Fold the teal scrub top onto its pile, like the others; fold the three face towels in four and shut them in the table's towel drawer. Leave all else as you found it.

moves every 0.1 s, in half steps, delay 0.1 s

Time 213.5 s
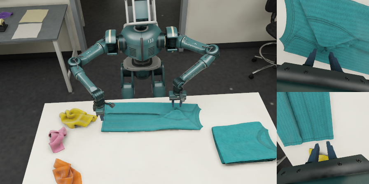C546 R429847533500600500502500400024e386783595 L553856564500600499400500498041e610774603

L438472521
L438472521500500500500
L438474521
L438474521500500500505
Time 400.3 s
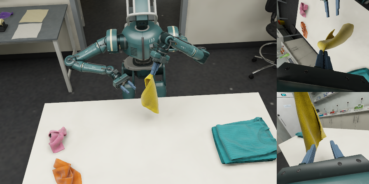C546 R479813561568517429428501431048e371803626 L511766546462583459579552532003e588767587

R514502490498506500500
R518504484498508502500
R522506481500508502500
R525504479500508500496
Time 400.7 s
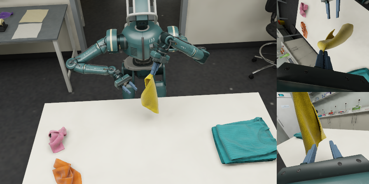C546 R482814559565517426425500434043e374807622 L511766546462583459579552532003e588767587

R525504479500508500500
R525506479500510500500
R523506477500510500500
R519506472500510500500
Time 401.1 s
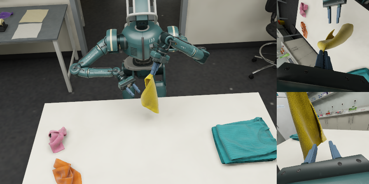C546 R487815555560517422421500439039e381813614 L511766546462583459579552532003e588767587

R517504470500508500500
R517504472500508500500
R517504474500508500500
R515504476500508500500
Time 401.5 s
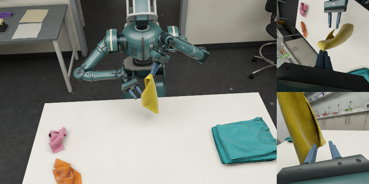C546 R491816549555517418417500444039e388817609 L511766546462583459579552532003e588767587

R510504480500506500500
R508502486500504500500
hold
hold
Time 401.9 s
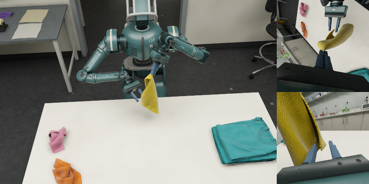C546 R494816545551517416415500448039e392820605 L511766546462583459579552532003e588767587

hold
R500500496500500500497
R502500494500500500494
R504500494
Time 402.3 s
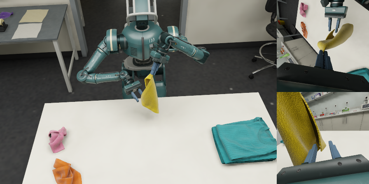C546 R494816544551517416414500448036e393820605 L511766546462583459579552532003e588767587

R504500494
hold
hold
hold
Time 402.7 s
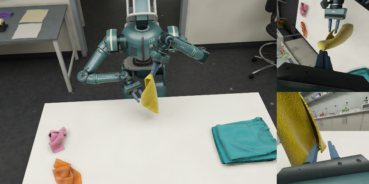C546 R494816543551517416414500448033e393820604 L511766546462583459579552532003e588767587

R500500500500500500467
hold
hold
hold
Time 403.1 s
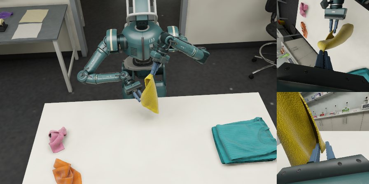C546 R494816543551517416414500448014e393820604 L511766546462583459579552532003e588767587

hold
hold
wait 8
Re498488494
Re492464482
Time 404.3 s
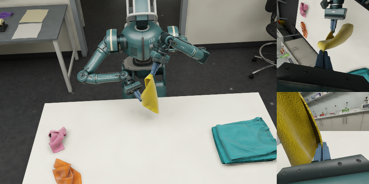C546 R494816543551517416414500448002e393820604 L511766546462583459579552532003e588767587

Re491446472
Re489440472
R500498500e495438472
Re499436472
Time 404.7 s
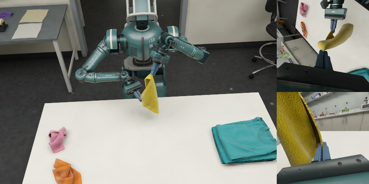C546 R495816543551517416414500448002e392810600 L511766546462583459579552532003e588767587

Re501438474
Re505438476
Re509436476
Re513434476
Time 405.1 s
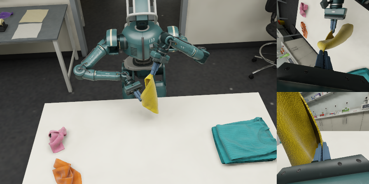C546 R495816543551517416415500448002e392798594 L511766546462583459579552532003e588767587

R500500498e517436478
R500498500500500500500e518434480
Re525434479
R498498500e520442486
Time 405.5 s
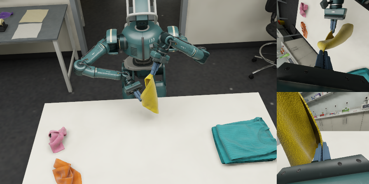C546 R495816543551517416415500448002e395784590 L511766546462583459579552532003e588767587

R496498500502496502500e508450496 L502502500498502500500
R496494500504492504500 L504500500496506500500
R494494502506490506500 L504502500494510500500
R492492502506488506500 L504504500494512500500
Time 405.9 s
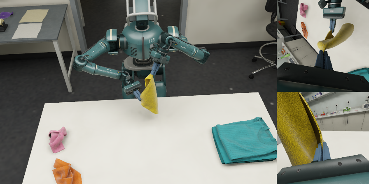C546 R494816543553519417416499446002e396775589 L511766546461582459579553530003e589767587

R492488504506488508500 L508504498494512500500
R490486504506484508500 L508504498492514500500
R488486504508482510500 L508504500490516500500e518508508
R486486504510480510500 L508504500488520500500
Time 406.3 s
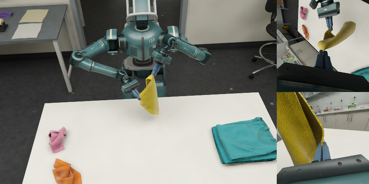C546 R492813544559526424421497438002e391769594 L512767546457580459582554520003e591770588

R488484506512478510500 L508506500488522500500
R486484506512478512500 L510508500488522500500
R484482506512476512500 L510506500488522500500
R484482508510476512500 L512506500488522500500
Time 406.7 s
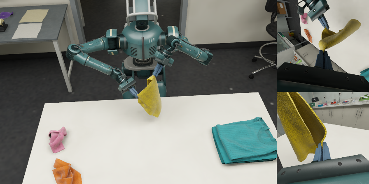C546 R489810545567536435432496427002e387760601 L514768546451577459584554503003e596773590

R484482508510476512500 L510506500486522500500
R486482508512478512500 L510506500486522498500
R486480506512478512500 L510506500488522498500
R486480508510478510500 L510506500488522500500
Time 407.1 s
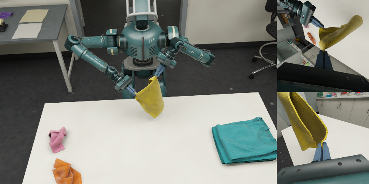C546 R486807546573547450445497417002e388747607 L516770546446574460583553484003e599777592

R486484508508480510500e506476516 L508506500490518500500
R488490506508484508500e496496510 L508504502490516500500
R486490502508484512500e500494506 L506506500490516500500
R488482500508484518500e514478504 L510512500490516500500
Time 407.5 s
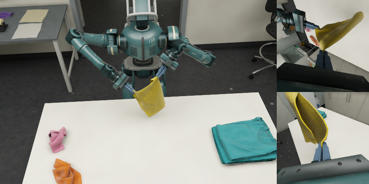C546 R483803548575555463457499410002e390740611 L518771546441571463580551469003e602780593

R490478498505484522500e522470505 L512516500490516502500
R490478498505484522500e522476501 L512516500488518504500
R490476496505482522500e518484496 L512516498488518502500
R490476496503482522500e516490492 L512516498490518502500
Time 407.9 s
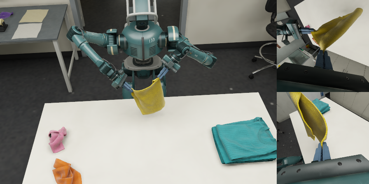C546 R480799547570567474468497405002e393735612 L520774546435568465575549456003e605785596

R490478496503484522500e516494490 L512516500490518502500
R488478496505484522500e516496488 L512516500488516502500
R488478496505484522500e516498486 L512516500488516502500
R488478496503482522500e516500484 L512516500488518504500
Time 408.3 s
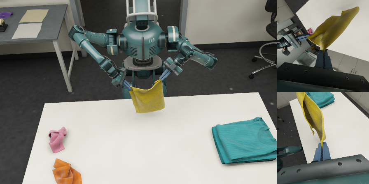C546 R478794546560578484480496402002e397733610 L523777546431564468568546443003e607789599

R488478496504484520500e516502482 L512516498490518504500
R490478498506486520500e516504480 L510516500490516502500
R490482498504486518500e516504480 L508514500490514502500
R490482496504486516500e516502484 L508512500492512502500
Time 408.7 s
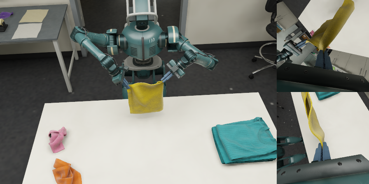C546 R475790546549587493491497400002e400733606 L525781546426561472560542432003e609794601

R492484496504488514500e516500486 L508512500494512502500
R494486498504490514500e516500488 L508510500494510500500
R494490498502492512500e512502490 L504506502494510500500e488524496
R494490500502494508500e508504490 L502504502494508500500e457560477
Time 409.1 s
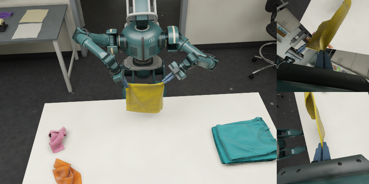C546 R473786545539592499500499400002e404734603 L527783546423558475553539425003e610796603

R494492498502496506500e504504492 L504508500e443574475
Le462546485
R500500500 L502502498500500500500
L502498500
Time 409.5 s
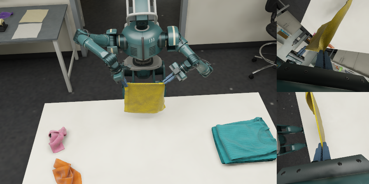C546 R472785544534594501502500400002e405734601 L527784546422558477551537422003e602808600

hold
hold
L500500500
hold
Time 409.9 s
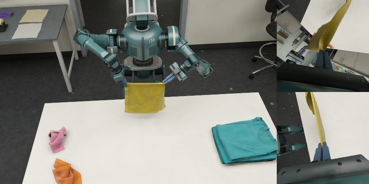C546 R472785545534594501502500400002e405734602 L528784546422558477551537422003e602808599

hold
hold
hold
hold
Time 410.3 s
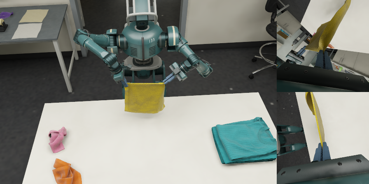C546 R472785545535594501502500400002e405734602 L528784546422558476551537422003e602808599

hold
hold
hold
hold
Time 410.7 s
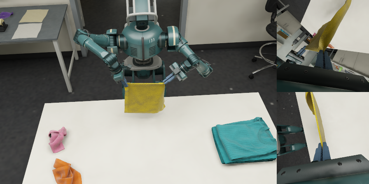C546 R472785545535594501502500400002e405734602 L528784546422558476551537422003e602807599

hold
hold
hold
hold
